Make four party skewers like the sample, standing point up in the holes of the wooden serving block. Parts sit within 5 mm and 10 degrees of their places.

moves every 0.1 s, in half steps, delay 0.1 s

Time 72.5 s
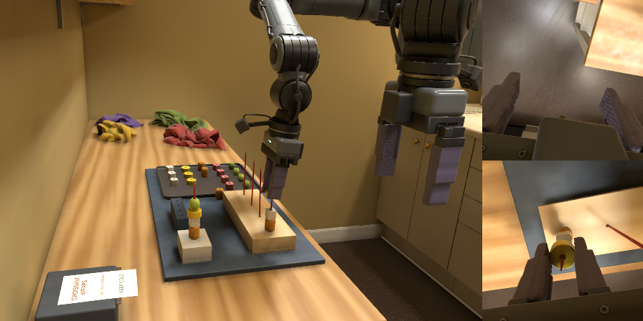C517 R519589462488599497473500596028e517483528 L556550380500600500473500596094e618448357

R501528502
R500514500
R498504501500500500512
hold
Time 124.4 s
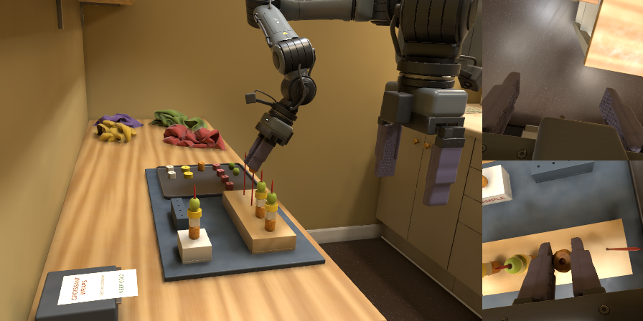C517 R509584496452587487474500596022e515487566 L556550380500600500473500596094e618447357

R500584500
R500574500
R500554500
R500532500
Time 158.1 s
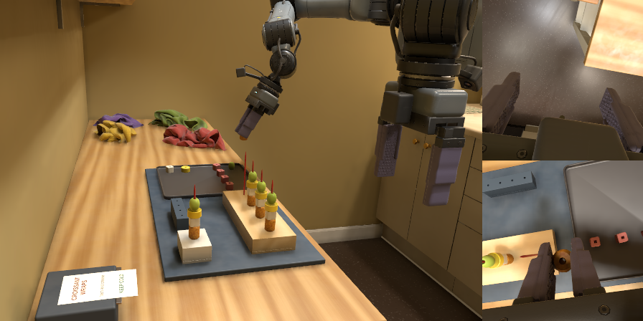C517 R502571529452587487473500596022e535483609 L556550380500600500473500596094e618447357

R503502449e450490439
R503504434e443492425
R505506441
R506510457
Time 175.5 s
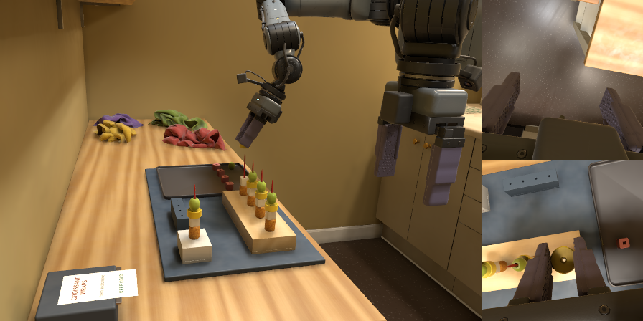C517 R503573514452587487473500596027e523483590 L556550380500600500473500596094e618447357

R500526497
R500538503
R501548502
R501558502
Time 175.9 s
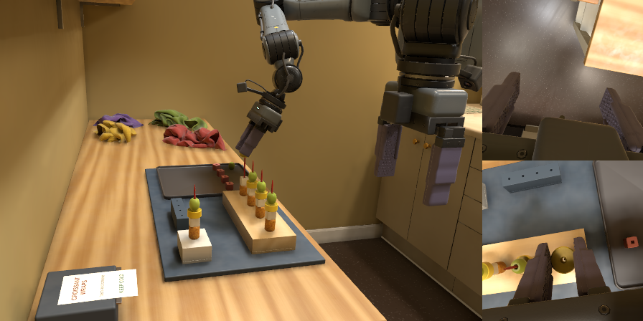C517 R503580513452587487473499596027e522487588 L556550380500600500473500596094e618447357

R503560500
R502546503e503520498
R501528502
R500512500
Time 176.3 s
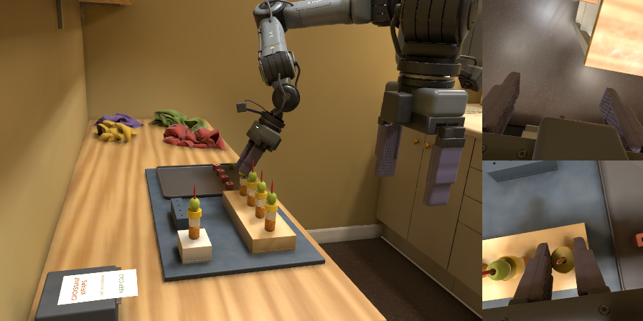C517 R504592513452587487473499596027e523494588 L556550380500600500473500596094e618447357

R500504500499500498513
hold
hold
hold
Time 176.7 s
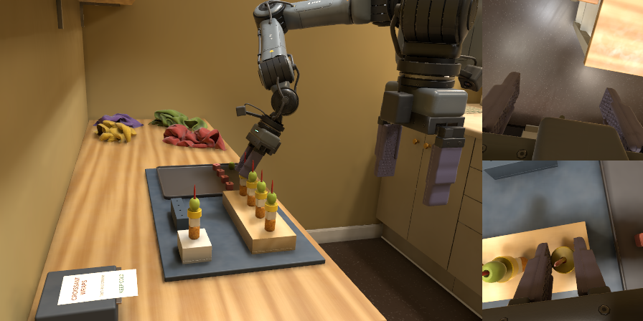C517 R504593513452587487473500596027e523494588 L556550380500600500473500596094e618447357

hold
hold
hold
hold
R527492508
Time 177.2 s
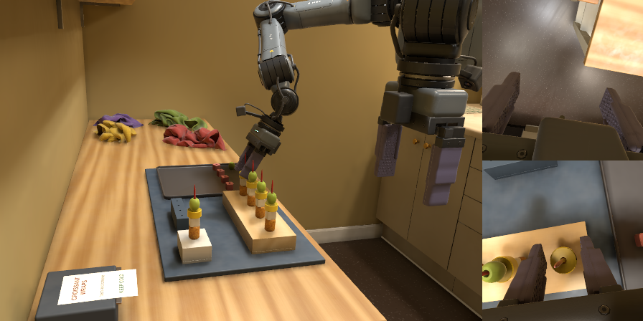C517 R504593513452587487473500596040e523494588 L556550380500600500473500596094e618447357

R553484517
R552484529
R534486542500500500497
R509492562
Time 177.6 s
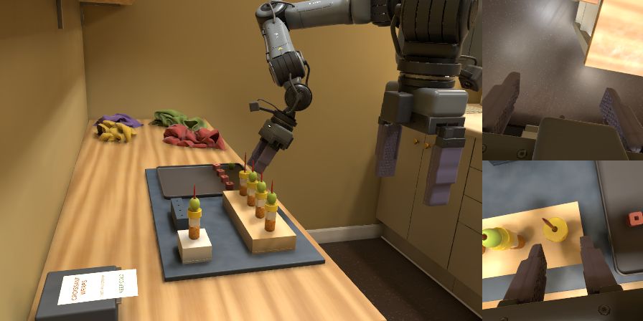C517 R513590518452587486473500596040e525494592 L556550380500600500473500596094e618447357

R488500581500500500496e565478594
R475506593e586486603
R471510598500500500497e601498603
R470516601e598496588
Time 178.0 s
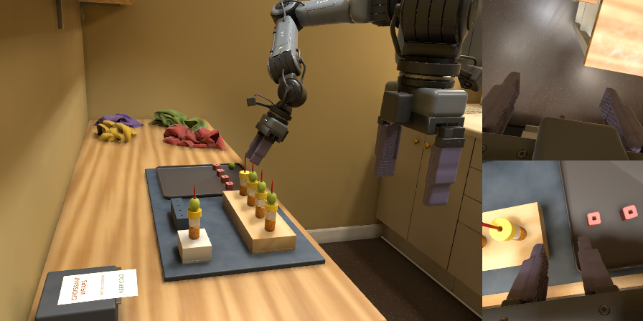C517 R510591536452587487474500596033e538491611 L556550380500600500473500596094e618447357

R470520601e585490563
R471524598e573490549
R473526597500500503500e567496536
R474528599
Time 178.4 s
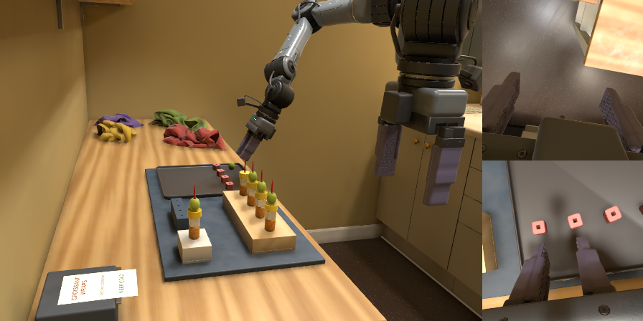C517 R502596561452587487474500596033e561490628 L556550380500600500473500596094e618447357

R472528600
R471526595
R474524589
R480520573
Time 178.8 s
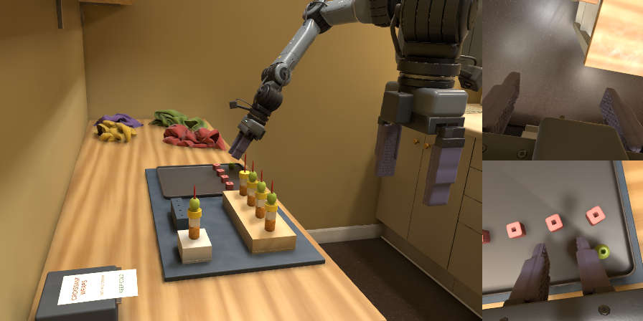C517 R497602580452586487474500596033e567489631 L556550380500600500473500596094e618447357

R485514552
R492508527
hold
hold
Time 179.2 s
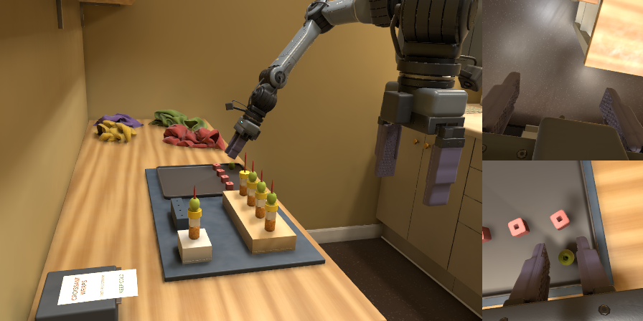C517 R494604590451586487474500596033e569488632 L556550380500600500473500596094e618447357

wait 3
R499500498
hold
R499498498
hold
R500500500
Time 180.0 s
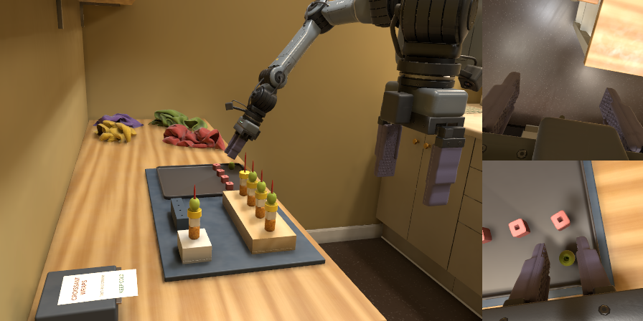C517 R494604589451586487474500596033e569488632 L556550380500600500473500596094e618447357

R500504500
R500522500
R501540502500500500497
R503544500
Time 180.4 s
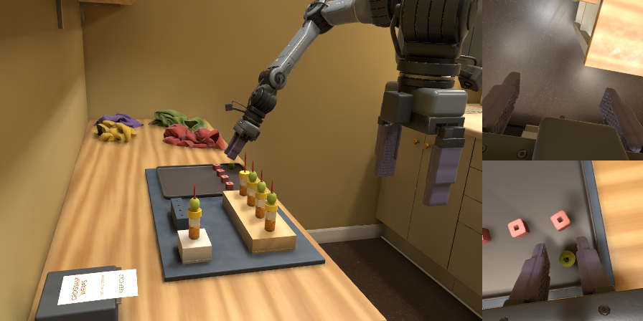C517 R494606589451586487474500596033e567489631 L556550380500600500473500596094e618447357

R503538500
R500522500
hold
R500500500500500500497
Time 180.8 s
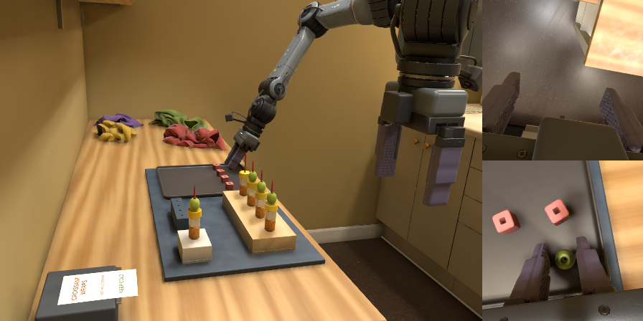C517 R494614589451586487474500596030e562492629 L556550380500600500473500596094e618447357

hold
R500500500500498500497
hold
R500500500500500500497
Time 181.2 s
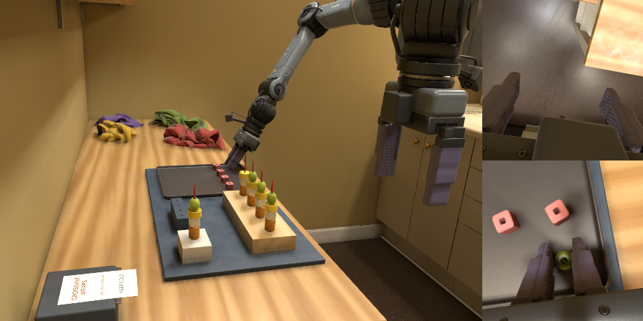C517 R494614589451586487473500596024e562492629 L556550380500600500473500596094e618447357

hold
R500500500500500500497
hold
hold
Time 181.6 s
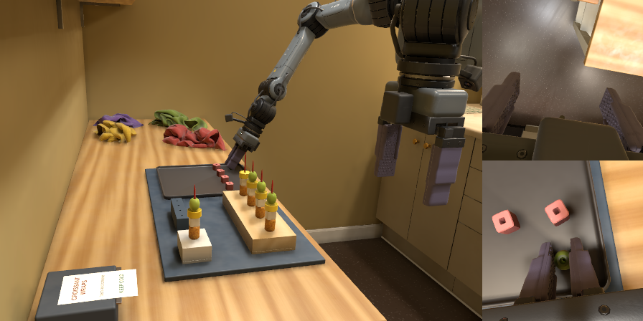C517 R494614589451586487473500596020e562492629 L556550380500600500473500596094e618447357

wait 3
R501474494
R502450482
R504444461
R507448437
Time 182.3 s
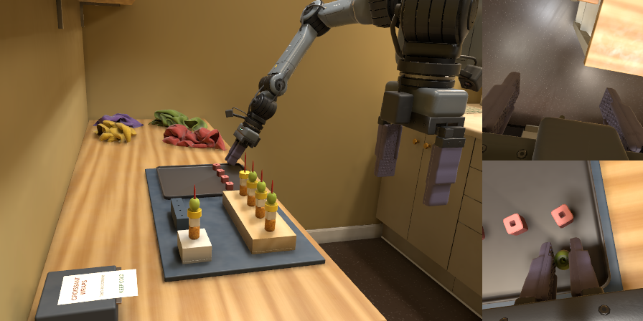C517 R495608588451586487473500596019e565490630 L556550380500600500473500596094e618447357

R508450424
R510450420
R511450417
R509452415
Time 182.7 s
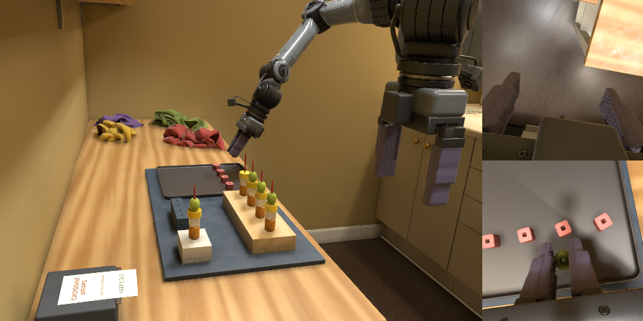C517 R497597572451586487473500596019e566489630 L556550380500600500473500596094e618447357

R509452415500502497500
R509450415e443496471
R511450417500500500500
R509450418
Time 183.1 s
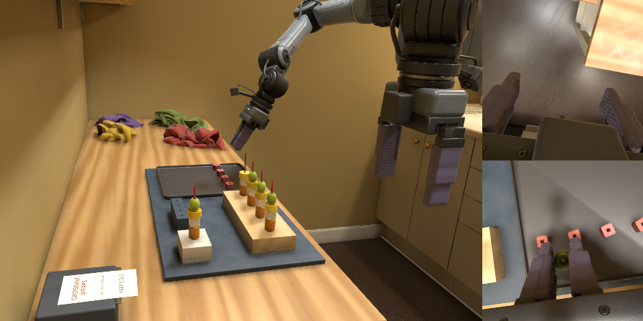C517 R499584551452587487474500597019e553488624 L556550380500600500473500596094e618447357

R510454420
R508456424
R508464438
R505476458
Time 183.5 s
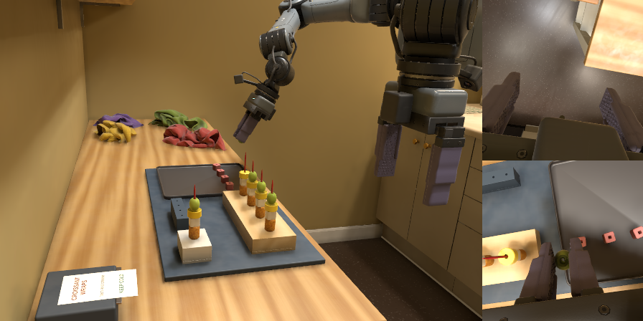C517 R501575535452587487473500596019e542488615 L556550380500600500473500596094e618447357

R502488479
hold
hold
hold
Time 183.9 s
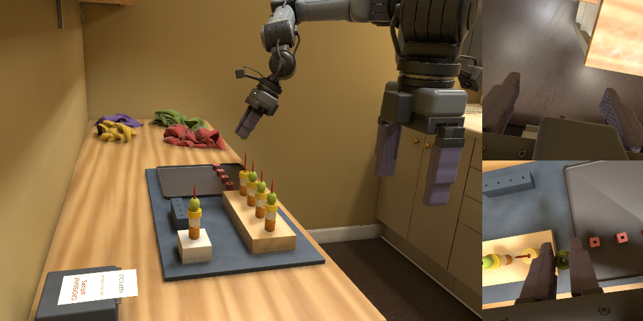C517 R502572530452587487474500596019e536487610 L556550380500600500473500596094e618447357

R502502472
R507502444
R507504429e442500421
R506508435e448500422
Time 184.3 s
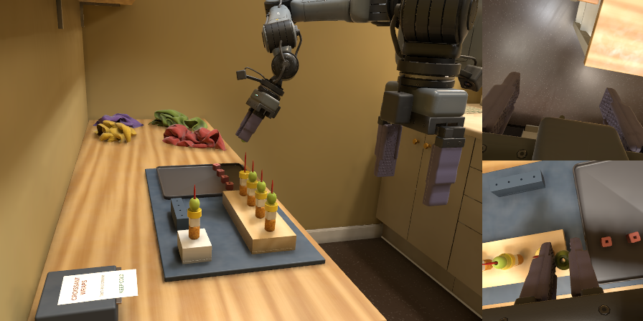C517 R503572522452587487474500596019e531487603 L556550380500600500473500596094e618447357

R503510452e464504442
R503514473
R503520491
R500526497
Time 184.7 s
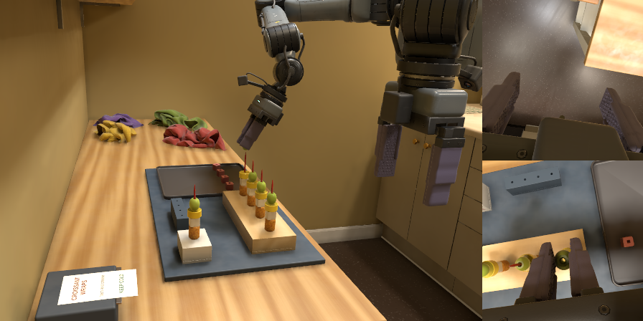C517 R504575513452587487474500596019e523488590 L556550380500600500473500596094e618447357

R500534500
R501540502
R501544502
R500544503
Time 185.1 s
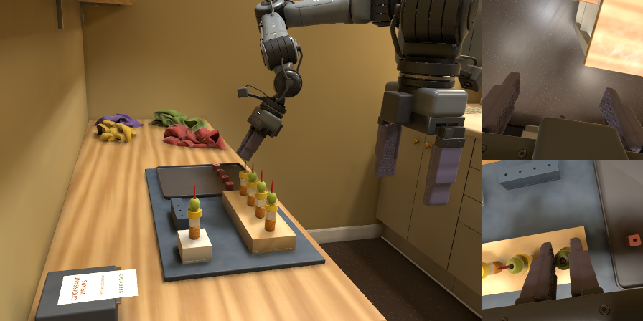C517 R504583513452587487474500596019e523492590 L556550380500600500473500596094e618447357

R498534501
R500522500
hold
R500502500500500500513
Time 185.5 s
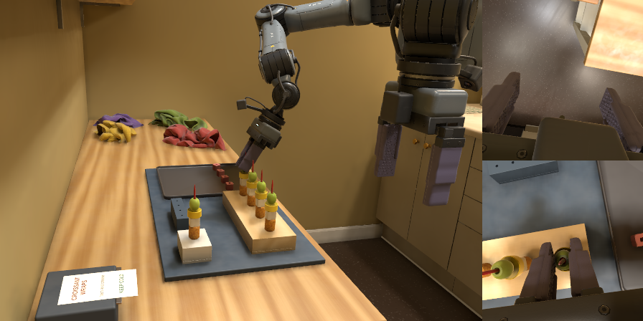C517 R504590513452587487474500596019e524497591 L556550380500600500473500596094e618447357

hold
hold
hold
hold
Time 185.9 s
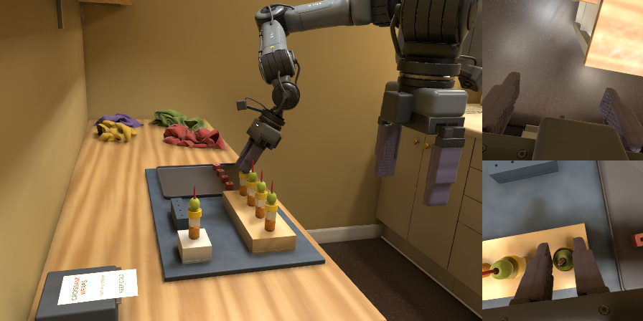C517 R504590513452587487474500596032e524497591 L556550380500600500473500596094e618447357

hold
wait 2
R501470502
R502440503e495466503
R507426520e502454520
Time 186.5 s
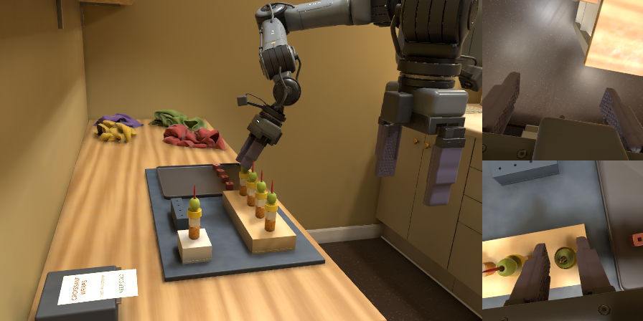C517 R504585513452587487474500596032e524496591 L556550380500600500473500596094e618447357

R512424538500500500540e517454542
R517428556500500500540
R521438566500500500540
R520452557500500500540
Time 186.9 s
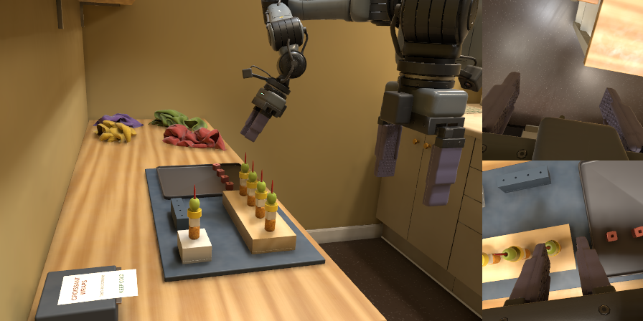C517 R507569523452587486473500596032e528486600 L556550380500600500473500596094e618447357

R513466540500500500540
R507482520500500500540
R502496506500500500539
hold
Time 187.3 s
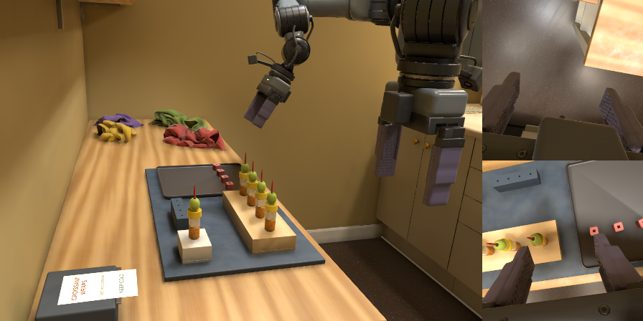C517 R510562530452586486473501596075e537482610 L556550380500600500473500596094e618447357

hold
R500500500
hold
hold
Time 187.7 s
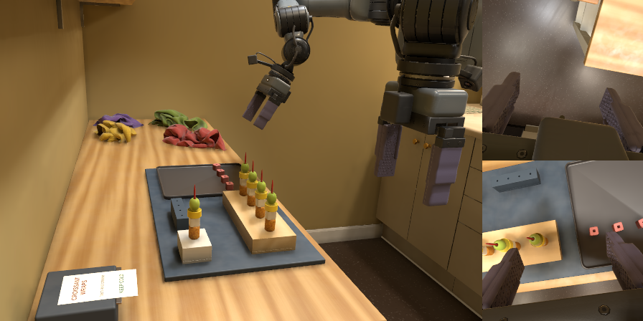C517 R510562530452586486473500596094e537483610 L556550380500600500473500596094e618447357

hold
hold
hold
hold
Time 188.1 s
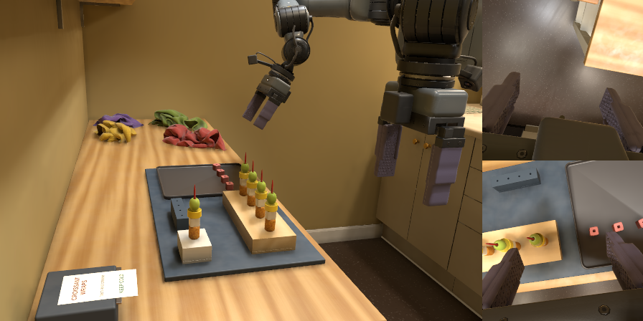C517 R510562530452586486473500596094e537483610 L556550380500600500473500596094e618447357

hold
hold
hold
hold
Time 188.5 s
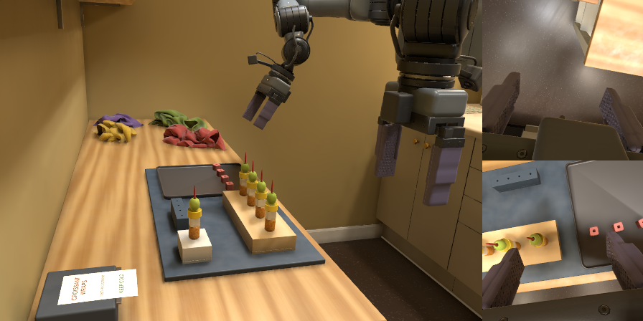C517 R510562530452586486473500596094e537483610 L556550380500600500473500596094e618447357

done
